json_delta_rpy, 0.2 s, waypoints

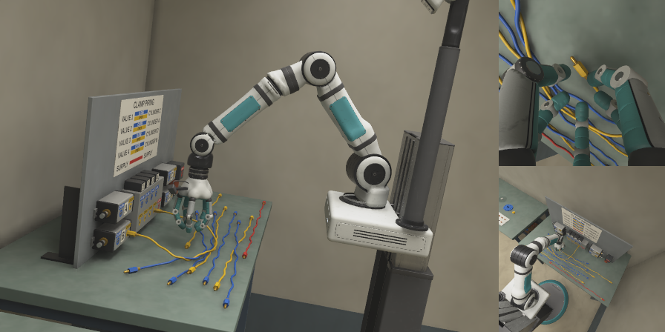R 569 123 69, -1 5 -100, 4 -100 -5, 40, tips 0 -35 147, 23 -8 147, 14 20 147, -14 20 147, -23 -7 147. Base. Camera 285 1620 565, 9 -98 -19, -98 -12 15

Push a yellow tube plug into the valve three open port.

{"arm": {"position": {"x": -0.2, "y": -1.5, "z": -16.3}, "thumb": {"thumb_x": 0.0, "thumb_y": -0.6, "thumb_z": 0.0}, "index": {"index_x": -0.2, "index_y": -0.1, "index_z": 0.0}, "middle": {"middle_x": 0.1, "middle_y": 0.1, "middle_z": 0.0}, "ring": {"ring_x": 0.0, "ring_y": 0.1, "ring_z": 0.0}, "little": {"little_x": -0.1, "little_y": -0.1, "little_z": 0.1}}, "base": {"forward": 0.1, "left": 0.0, "turn_left": 0.0}}
